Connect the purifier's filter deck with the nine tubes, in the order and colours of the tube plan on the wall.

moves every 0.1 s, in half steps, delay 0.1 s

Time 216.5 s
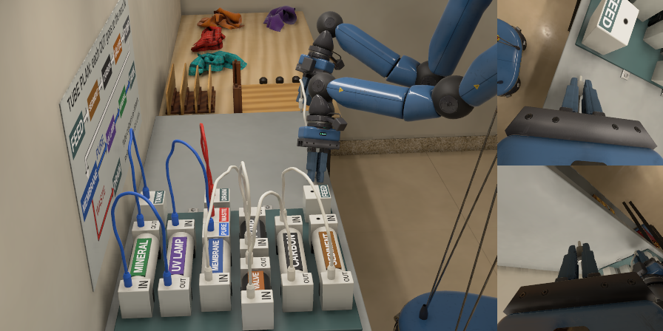C529 R536686676466587464573500431013e624665669 L538703598490588454405478479013e613644585

R499486400501496498500 L500456491525482499500
R497486399498496499500 L499464488529482498500
R497486399498496499500 L498470486530482501500
R497486399500496500500 L496472480530482503500
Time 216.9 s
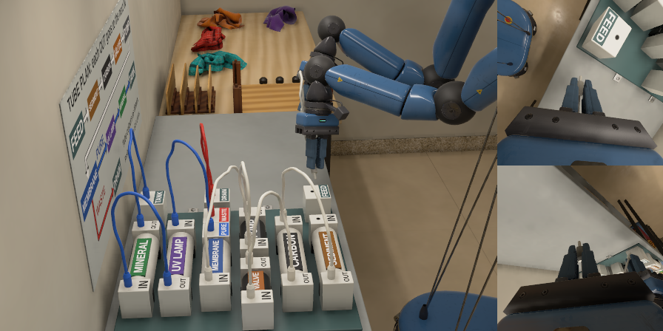C529 R536683652468587463574499433013e626666663 L537692596495596473409484462013e613647578

R499486400500496500500 L498472472531482504500
R499486400499494497500 L500472462531482506500
R497486399499494497500 L500470453530482507500
R497488399500494500500 L501468443531484510500
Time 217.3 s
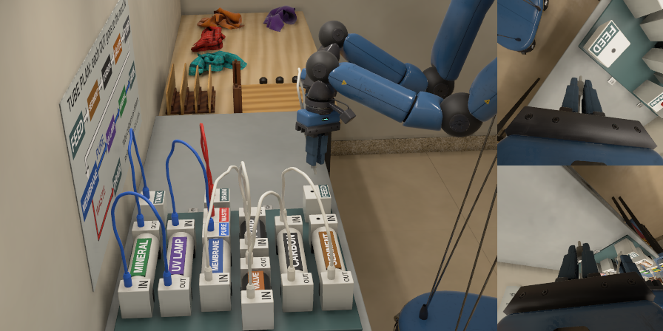C529 R535680632470588463576499435013e623666659 L537686590494600492415491449013e614650571

R497488399500494500500 L500466434530486512500
R499488400500494500500 L501466423527486513500
R499490400500492500500 L501466414524486514500
R499492400500492500500 L501470410523488513500
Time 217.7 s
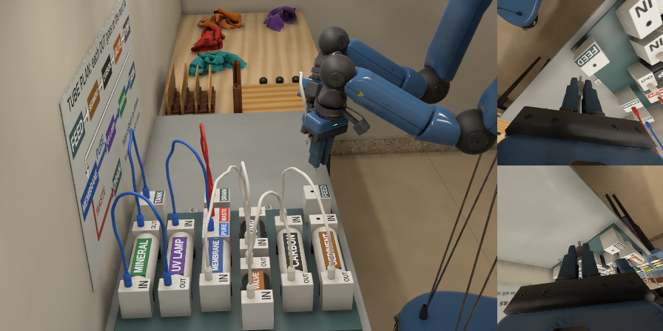C529 R534678607472588462580499440013e617663650 L537678573483597516423497436013e620655557

R497492399497492501500 L498478406520490514500
R499498400497490501500 L496492405518490513500
R500504402497488501500 L494508409516492512500
R500518416497488501500 L493526421514494513500
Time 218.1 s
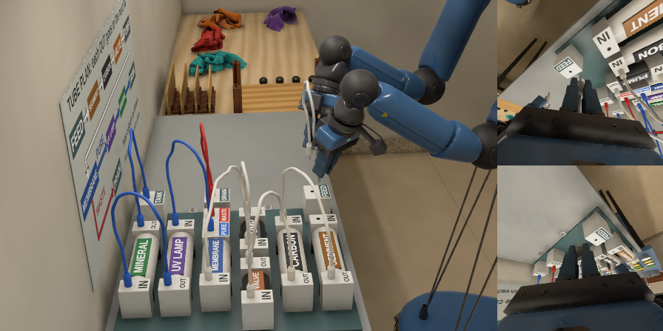C529 R534677584475588459584499446013e611659641 L536675552471591529428500430013e624657546

R502530435497490501500 L493540439510494511500
R503530461497492501500 L496538463506496507500
R501524483 L497530483503498504500
R501514494497498501500 L499514497
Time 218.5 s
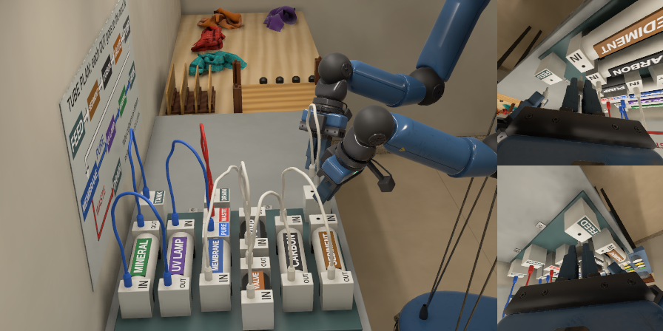C529 R534682572477587457587498451013e611658638 L535682541464587535431500428013e628659542

L500504500
R501500503 L500500500
R502498501502500501500
hold
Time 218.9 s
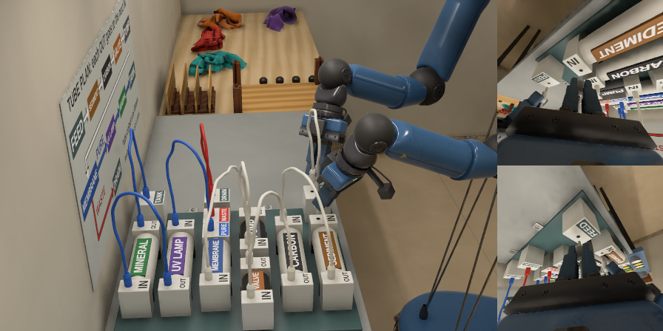C529 R534684571477587455588498452013e611659638 L535684540464587535431500428013e628659542

R500498500
R499500502
hold
L502498501
